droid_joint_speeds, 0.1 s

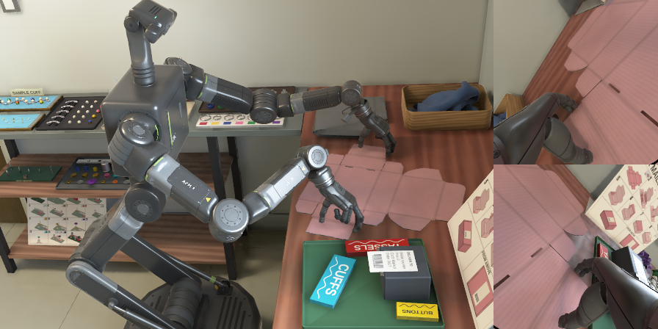R joints 58 20 -58 85 25 -93 55, 565 -124 21, -16 -11 -98, 97 -19 -13, 85, tips 15 -3 124, 24 98 125, 6 97 125, -10 40 66, -22 39 59. L joints 59 17 -18 50 27 -72 -20, 677 297 22, -8 17 -98, -94 32 13, 84, tips 15 2 124, 24 -97 125, 6 -97 125, -10 -41 66, -21 -39 60. Torso joints 270. Base. Camera 616 -1488 1083, -18 83 -52, 98 16 -10

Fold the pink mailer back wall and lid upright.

[-0.09, 0.11, 0.00, 0.27, -0.01, -0.03, 0.01, 0.13, 0.000, 0.000, 0.000, 0.000, -0.013, 0.006, 0.000, 0.000, 0.000, 0.000, 0.000, 0.000, 0.000, 0.000, 0.000, -0.41, 0.18, 0.07, 0.81, -0.03, -0.32, 0.32, 0.13, 0.000, 0.000, 0.000, 0.000, 0.000, 0.000, 0.000, 0.000, 0.000, 0.000, 0.000, 0.000, 0.000, 0.000, 0.000, 0.000, 0.000, 0.000, 0.00]
